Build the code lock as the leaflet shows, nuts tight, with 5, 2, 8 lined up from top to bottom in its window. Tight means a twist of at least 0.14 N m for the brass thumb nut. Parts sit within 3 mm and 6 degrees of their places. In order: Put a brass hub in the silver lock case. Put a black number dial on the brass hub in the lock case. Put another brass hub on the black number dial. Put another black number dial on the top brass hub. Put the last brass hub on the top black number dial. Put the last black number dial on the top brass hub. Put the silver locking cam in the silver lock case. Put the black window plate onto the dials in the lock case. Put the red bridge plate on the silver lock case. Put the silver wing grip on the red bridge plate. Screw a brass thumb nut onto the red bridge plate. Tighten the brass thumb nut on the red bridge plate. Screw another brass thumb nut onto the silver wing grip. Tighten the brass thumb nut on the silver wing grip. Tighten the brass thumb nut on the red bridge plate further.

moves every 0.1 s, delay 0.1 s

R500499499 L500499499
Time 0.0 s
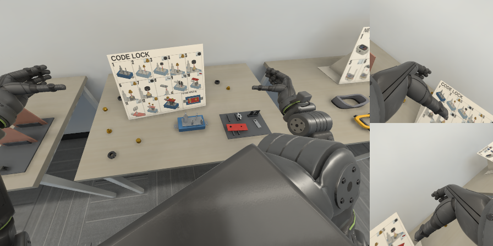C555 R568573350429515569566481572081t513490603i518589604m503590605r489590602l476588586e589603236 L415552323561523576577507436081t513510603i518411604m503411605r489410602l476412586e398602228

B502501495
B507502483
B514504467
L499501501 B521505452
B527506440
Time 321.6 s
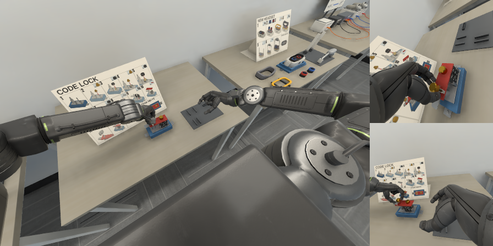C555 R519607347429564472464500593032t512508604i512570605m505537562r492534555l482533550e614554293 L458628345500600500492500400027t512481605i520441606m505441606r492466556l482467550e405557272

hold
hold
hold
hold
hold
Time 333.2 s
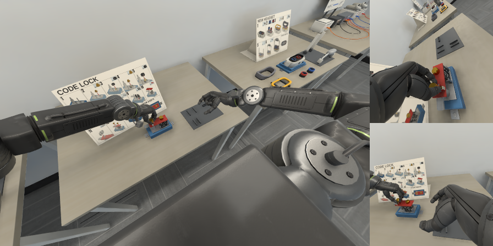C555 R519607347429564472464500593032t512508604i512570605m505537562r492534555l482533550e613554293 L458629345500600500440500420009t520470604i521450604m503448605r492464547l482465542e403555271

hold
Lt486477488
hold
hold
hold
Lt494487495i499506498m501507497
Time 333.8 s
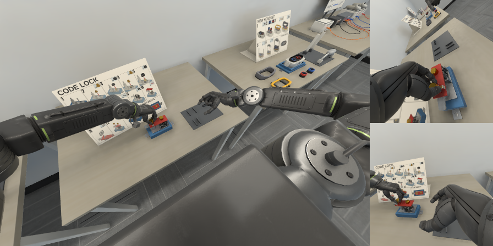C555 R519608347429564472464500593032t512508604i512570605m505537562r492534555l482533550e613555294 L458629345500600500435500424009t520470604i521450604m503448605r492464547l482465542e403556271

Lt499499500i500501500m500501500
Lt500501500i500499500m500499500
Lt499502500i500498500m500498500
Lt498502500i500498500m500497500
L500499498t498502500i500498500m500497500
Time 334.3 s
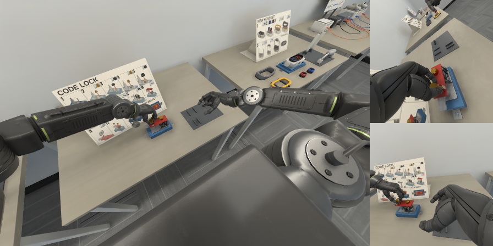C555 R519608347429564472464500593032t512508604i512570605m505537562r492534555l482533550e613555293 L458629345500600500435500424014t521473604i521447605m503446605r492464547l482465542e403556271

Lt495507500i500494500m500495500r500500501l500500502
Lt493508500i499494500m501496500r500502505l500501502
Lt493506500i499496500r500501504l501502505
Lt496502500m502499500l500501503
Lm501500500r500502503l501502503
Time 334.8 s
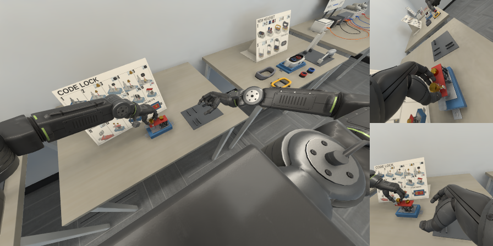C555 R519608347429564472464500593032t512508604i512570605m505537562r492534555l482533550e613555293 L458629345500600500435500424027t514481604i520441605m504441605r492465551l482467546e404556271

Lr500502503l500501502
L500499499500498500500t499499500l501501502
L500499499500494500500
L500499499500487500500r500499501l500500501
L500499498500479500500e499496499
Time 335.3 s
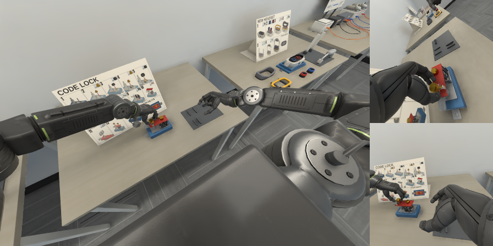C555 R519608347429564472464500593032t512508604i512570605m505537562r492534555l482533550e613555293 L458629345500600500439499420026t513480604i520441605m505441605r492467554l482468549e404555271

L500499498500473500500r500499501
L500500498500468500500l500499501
L500499500501466500500r500500501
L500499500501467500500
L500498500502471500500
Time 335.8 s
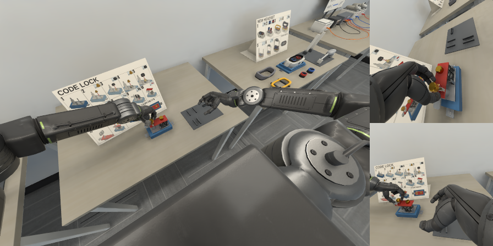C555 R519608347429564472464500593032t512508604i512570605m505537562r492534555l482533550e613555294 L458629345500600499477499403026t512480604i520441605m505441605r492466555l482467550e404557271

L499499499501477500500
L499499499501484500500
hold
hold
hold
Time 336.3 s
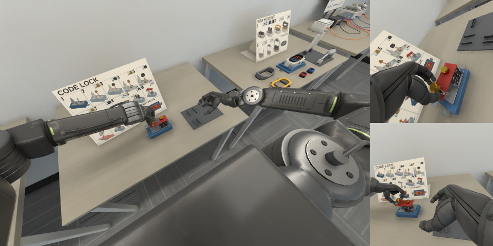C555 R519608347429564472464500593032t512508604i512570605m505537562r492534555l482533550e613555294 L458629345500600500499500400026t512480604i520441605m505441605r492466556l482467550e405560272

hold
Lm500502500
Lt500496500i500504500m500505500
hold
Lm500505500
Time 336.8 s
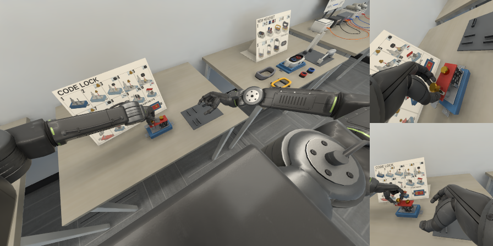C555 R519608347429564472464500593032t512508604i512570605m505537562r492534555l482533550e613555294 L458629345500600500499500400020t513477604i520444605m505445605r492466556l482467550e406560272

Lt500497500i500504500m500505500
Lt500501500i500504500m500500499
Lm500500499
Li500504500
Lt501493499i499502500m500505499r500500499
Lt501485496i498506498m500508497r500500497l500500498
Ll501500498
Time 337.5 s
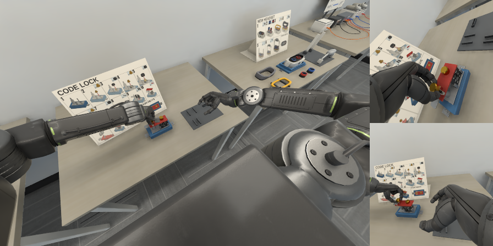C555 R519608347429564472464500593032t512508604i512570605m505537562r492534555l482533550e613555293 L458629345500600500499500400015t513475604i520448605m505447605r492466555l482467550e406560272

Lt501485495i499507497m500508497
Lt502482494i499508497m499510496r500500498l501500498
Lr500500498
Lt501482494r500500498l500500498
Lr500500498l500500498
hold
L499498499500502500500t501481493i499509497m500511496r500500498l500500498
L499499499500507500500t501480492m500511495r500499498
L499499498500512500500l500499498e497493499
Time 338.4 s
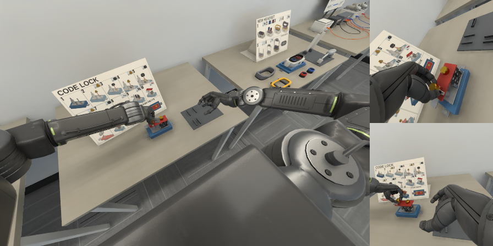C555 R519608347429564472464500593032t512508604i512570605m505537562r492534555l482533550e613555293 L458629345500600500498500400014t513474604i520449605m505447605r492467549l482467545e405560272

L499499498500515500500t501479492
L500498498500516500500t501478491i498510496m500512495r499499499
L500498498500516499500t500477491l500499499
L500498498500515499500t500476490i497512495m500512494
L500498498500515499500m499512494r500499499
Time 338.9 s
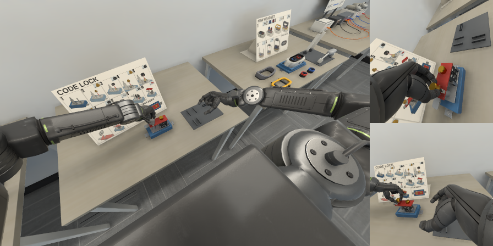C555 R519608347429564472464500593032t512508604i512570605m505537562r492534555l482533550e614555293 L458629345500600500477500403013t515474604i521449605m505448605r491465548l482465543e404557271

L500499498500514500500t498476489
L500498498500514500500
L500498498500514500500
L500498498500514500500t496477490
L500498498500515500500
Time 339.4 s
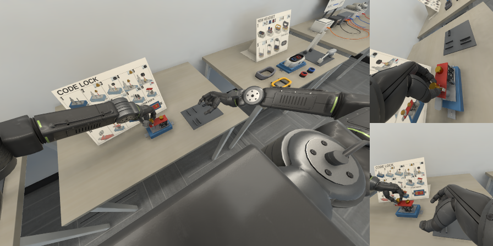C555 R519607347429564472464500593032t512508604i512570605m505537562r492534555l482533550e614555293 L458629345500600500459500409012t517473604i519448605m504449604r492464547l482465542e403555271

L500498498500515500500t494477490i499514495
L500498498500515500500e502500502
L500498498500515500500t492478490
L500498498500513500500
L500498498500510500500t490478490i497511496
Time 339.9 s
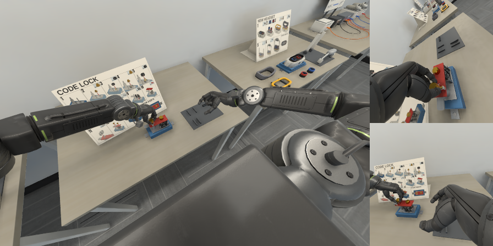C555 R519607347429564472464500593032t512508604i512570605m505537562r492534555l482533550e614555293 L458629345500600500441500419011t518472603i521449605m503449604r492464547l482465542e404555271

L500498498500507500500
hold
Lt488478490m502512494
hold
hold
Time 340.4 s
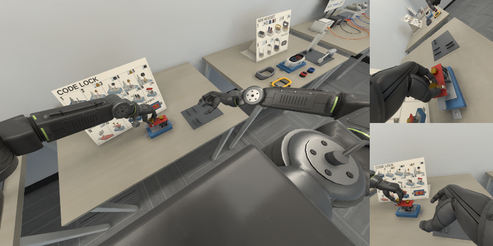C555 R519607347429564472464500593032t512508604i512570605m505537562r492534555l482533550e614555293 L458629345500600500435500424011t518472603i520449605m503449605r492464547l482465542e403556271

hold
L501499498
hold
Lt495485494i498508497m500508496
Lt498496499i500502499m500502499
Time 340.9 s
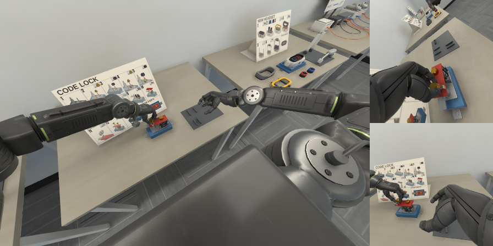C555 R519607347429564472464500593032t512508604i512570605m505537562r492534555l482533550e614555293 L458629345500600500436500424012t518473604i520449605m504448605r492464547l482465542e404556271

Lt500501500i500499500m500499500
Lt500502500i500498500m501498500
Lt500502500i500497500m500498500
Lt499502500i500497500m500498500
Lt498505500i500495500m500495500r500500501l500500501
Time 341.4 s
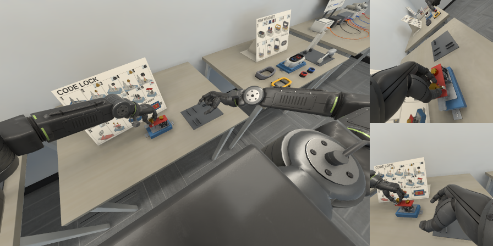C555 R519607347429564472464500593032t512508604i512570605m505537562r492534555l482533550e614555293 L458628345500600500435500424017t519475604i521446605m504446605r492464547l482465542e403556271

Lt496504500m501495500r500503503l500502504
Lt496503500m501497500r500502505l500501503
Lt496501500m501499500r500501503l501501505
Lr500500502
Li499500500r500499503l501501503
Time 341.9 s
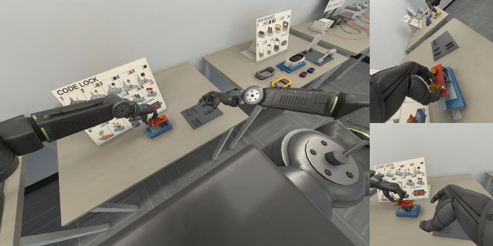C555 R519607347429564472464500593032t512508604i512570605m505537562r492534555l482533550e613555293 L458628345500600500435500424025t514479604i521442605m505441605r492466551l482467547e403557271

L500499499501499500500l500501502
L500499499501495500500r500499503l500500501
L500499499500490500500r500500502l500500501
L500499498500483500500
L500499498500476500500
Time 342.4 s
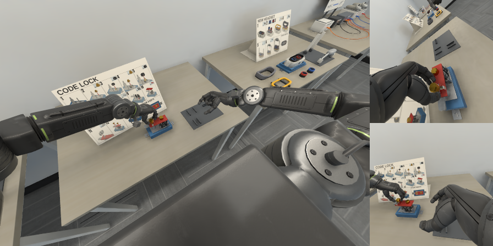C555 R519607347429564472464500593032t512508604i512570605m505537562r492534555l482533550e614555293 L458629345500600500440500420026t513480604i520442605m505441605r492466555l482467550e404555271

L500499498500471500500e504494504
L500499499500468500500
L500499499501467500500
L500499500501466500500
L499499500501466500500e508510505
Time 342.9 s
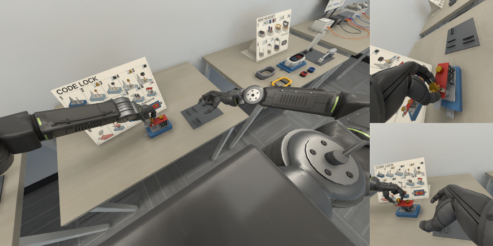C555 R519607347429564472464500593032t512508604i512570605m505537562r492534555l482533550e614554293 L458628345500600499477499403026t513480604i520442605m505440605r492466555l482467550e405554272

L499499500501466500500
L500499499501466500500
L501499499501466500500
L501499499500466500500e519507511
L500499499500467500500
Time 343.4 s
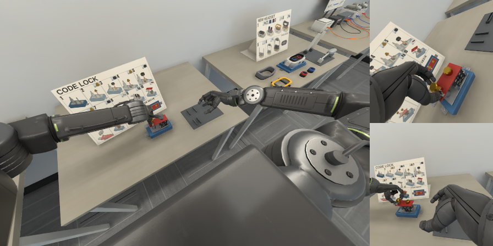C555 R519607347429564472464500593032t512508604i512570605m505537562r492534555l482533550e614554293 L458628345500600500524500403026t513480604i520442605m505441605r492466555l482467550e410558275

L500499499500469500500e524500514
L501500498500473500500e524495514
L500500498500479500500e520490512
L500499498500485501500
hold
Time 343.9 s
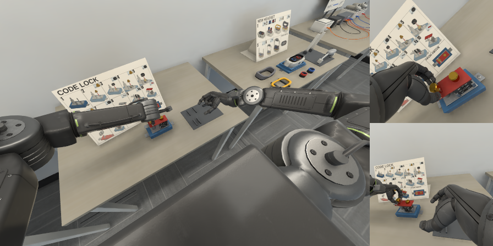C555 R519608347429564472464500593032t512508604i512570605m505537562r492534555l482533550e613555293 L458629345500600500559500419026t513480604i520442605m505441605r492466555l482467550e418558280

hold
L500499499500499500500
hold
hold
hold
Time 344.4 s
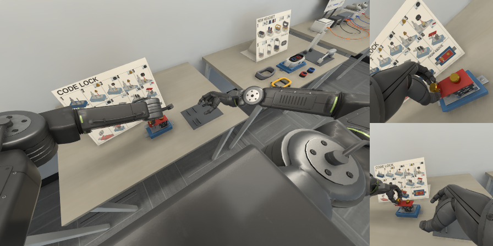C555 R519608347429564472464500593032t512508604i512570605m505537562r492534555l482533550e613554293 L458628345500600500563500423026t513480604i520442605m505441605r492466555l482467550e419557280

Lm500501500
Lt500496500i500504500m500505500
hold
Lm500505500
Lt499497500i500504500m500505500
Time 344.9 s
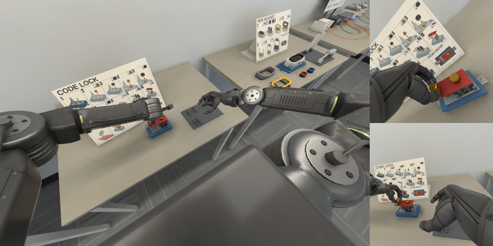C555 R519608347429564472464500593032t512508604i512570605m505537562r492534555l482533550e613554293 L458628345500600500563500423019t513477604i520445605m505445605r492466555l482467550e419557280

Lt499502501m501500500
Li500504500
Lt500499500i501500500m500502499
Lt501487496i499505498m499508497r500500499l500500499
Lt502477492i498510496m499513495r500500497l500500498
Lt502477491i498511496l501500498
Lt502479493m499512495l501500498
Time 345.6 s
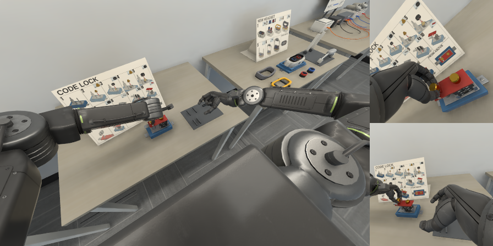C555 R519608347429564472464500593032t512508604i512570605m505537562r492534555l482533550e613554293 L458629345500600500563500423014t513474604i519449605m505447605r492466553l482467549e419557280

Lt501483494i499508498m499510496r500500498l501499498
Lr500500498
L499499498r500500498l500500498
Lr500500498l500500498
hold
L499499498500502500500t500483494r500500498l500500498
L499499498500509500500t500482494i499508497r500499498l500499498
L499499498500516500500t501480492i498510496m500512495e492493497
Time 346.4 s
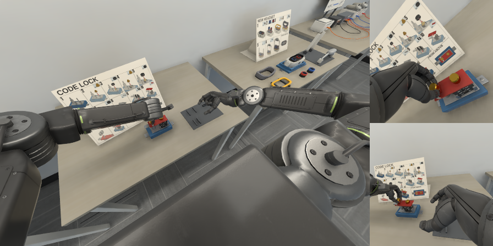C555 R519608347429564472464500593032t512508604i512570605m505537562r492534555l482533550e613554293 L458629345500600500562500422013t513474604i520449605m504448605r492466549l482467544e418557280

L499499498500521500500t501477491i498511496m500513494
L500499498500523500500t500475489i498512495r499499499l500499499
L500499498500524500500
L500499498500525499500t498475489
L499499498500525499500t497476490
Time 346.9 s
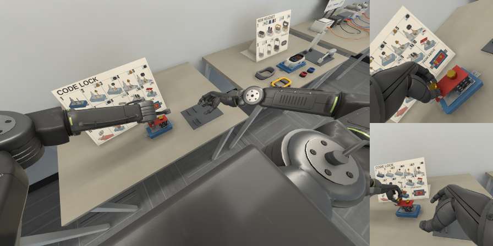C555 R519607347429564472464500593032t512508604i512570605m505537562r492534555l482533550e613554293 L458629345499600500538500407012t516473604i520449605m504449605r491464547l482465543e413554277

L500498498500524499500
L500498498500523500500t494477490m501513494r500499500e490493494
L500498498500522500500
L500498498500522500500t490478490
L501499499500520499500
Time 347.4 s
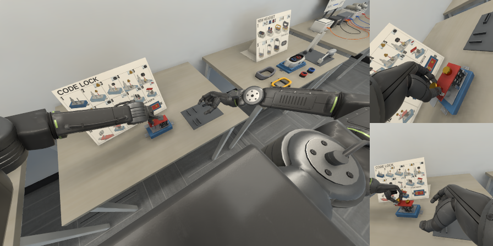C555 R519608347429564472464500593032t512508604i512570605m505537562r492534555l482533550e614555293 L458629345499600500506500400011t519473604i520448605m503450605r491464547l482465542e408552275

L501499499500519499500t489477490
L501498499500518499500e494501496
L501498498500517500500
L501498498500516500500
L501498498500515500500
